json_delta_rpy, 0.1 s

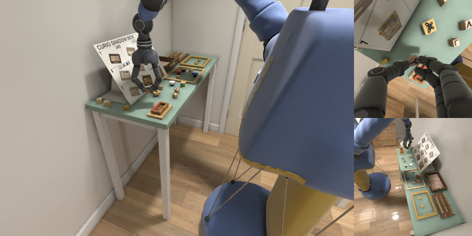R 604 1 894, 1 0 -100, -86 -50 -1, 14, tips 0 -19 176, 15 21 178, -15 15 176. Base. Camera 204 686 1258, 29 -78 -56, -93 -36 1

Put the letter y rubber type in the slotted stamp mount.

{"arm": {"position": {"x": -6.3, "y": 4.1, "z": 0.2}, "rotation": {"roll": -0.1, "pitch": -0.5, "yaw": 10.3}, "grip": 0.00}}
